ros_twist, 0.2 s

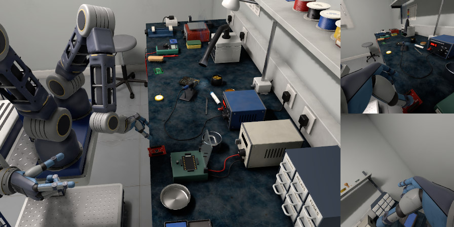R 348 -443 320, 90 44 3, 44 -90 1, 61, tips 13 -11 103, 13 89 104, 5 37 63, -9 34 56. L 533 -85 103, 66 -5 -75, -1 -100 6, 38, tips 13 -4 104, 13 -74 105, 5 -37 62, -9 -34 55. Camera 570 -877 809, 5 78 -62, 100 -8 -3

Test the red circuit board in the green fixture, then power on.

right_twist: {linear: {x: 0.000, y: 0.000, z: 0.000}, angular: {x: 0.00, y: 0.00, z: 0.00}}
right_gripper: {position: 0.061}
right_thumb: {thumb_x: 0.000, thumb_y: 0.000, thumb_z: 0.000}
right_index: {index_x: 0.000, index_y: 0.000, index_z: 0.000}
right_middle: {middle_x: 0.000, middle_y: 0.000, middle_z: 0.000}
right_ring: {ring_x: 0.000, ring_y: 0.000, ring_z: 0.000}
left_twist: {linear: {x: -0.045, y: -0.039, z: -0.140}, angular: {x: 0.22, y: 0.04, z: 0.40}}
left_gripper: {position: 0.038}
left_thumb: {thumb_x: 0.000, thumb_y: 0.000, thumb_z: 0.000}
left_index: {index_x: 0.000, index_y: 0.000, index_z: 0.000}
left_middle: {middle_x: 0.000, middle_y: 0.000, middle_z: 0.000}
left_ring: {ring_x: 0.000, ring_y: 0.000, ring_z: 0.000}
